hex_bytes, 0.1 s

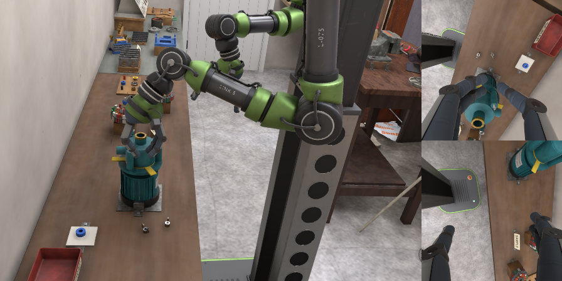R 69 566 1209, -27 95 -15, -96 -28 -9, 126, tips 0 -75 146, 12 74 147, -12 74 147. L -117 565 883, 0 100 0, -92 0 -39, 16, tips 0 17 146, 12 -16 147, -12 -16 147. Base. Camera 1607, 5 51 86, 100 -9 0

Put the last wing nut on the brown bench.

8008008008008008000008008008008008008008008008006EA8057EB805801875DFD800800800800800800800800800800800800
